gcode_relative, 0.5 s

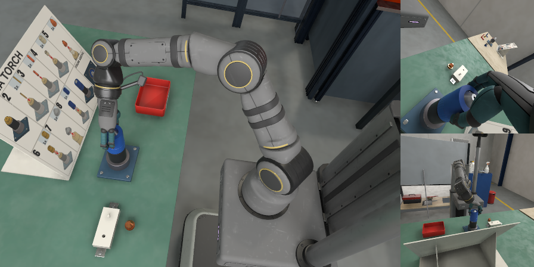R 490 -70 147, 1 -1 -100, -1 100 -1, 46, tips 13 9 105, 18 67 105, 3 67 105. Base. Camera 304 345 815, -5 -57 -82, -99 -9 12

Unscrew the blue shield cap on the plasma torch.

G91 G1 X0.4 Y0.2 Z0.2 A-0.5 B0.0 C19.4 S32.6
M100 (thumb) 0.6 -21.0 3.1
M100 (index) 1.0 15.7 2.1
M100 (middle) 0.0 8.1 2.0
